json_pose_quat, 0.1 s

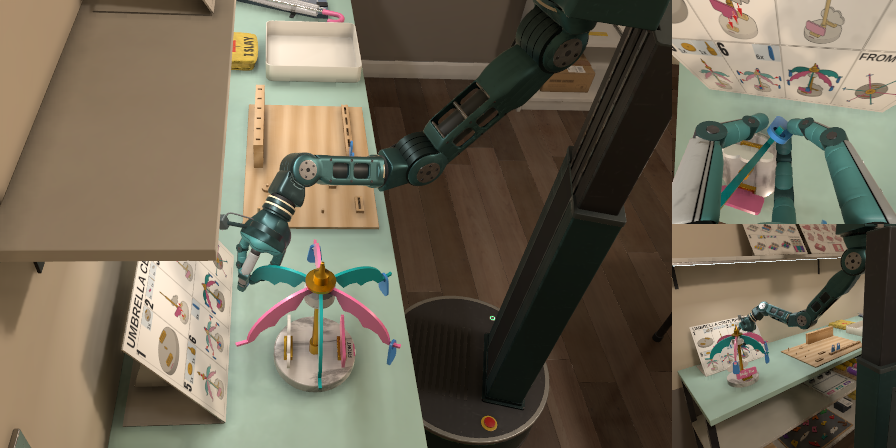R 573 395 155, 26 28 -92, -11 -94 -31, 17, tips 0 -29 152, 11 7 154, -7 4 152. Base. Camera 316 1183 1183, 8 -69 -72, -98 -19 7
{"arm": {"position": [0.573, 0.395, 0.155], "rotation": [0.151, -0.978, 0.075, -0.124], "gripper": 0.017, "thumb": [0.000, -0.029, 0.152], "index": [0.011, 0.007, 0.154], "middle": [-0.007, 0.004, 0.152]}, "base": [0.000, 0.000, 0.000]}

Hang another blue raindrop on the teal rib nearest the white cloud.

{"arm": {"position": [0.570, 0.396, 0.151], "rotation": [0.151, -0.978, 0.076, -0.122], "gripper": 0.002, "thumb": [0.000, -0.029, 0.153], "index": [0.008, 0.005, 0.152], "middle": [-0.005, 0.002, 0.151]}}
